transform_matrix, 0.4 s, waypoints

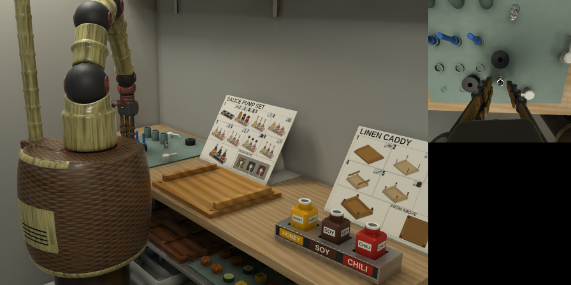R 560 372 68, -1 -1 -100, -21 -98 1, 36. Base. Camera -938 -1148 664, 78 56 -28, 58 -82 0
matrix: 0.977 -0.211 -0.006 0.560 -0.211 -0.977 -0.005 0.372 -0.005 0.006 -1.000 0.068; gripper: 0.036
base: 0.000 0.000 0.000

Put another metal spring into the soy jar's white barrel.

matrix: 0.978 -0.211 -0.004 0.560 -0.211 -0.978 -0.004 0.373 -0.003 0.004 -1.000 0.052
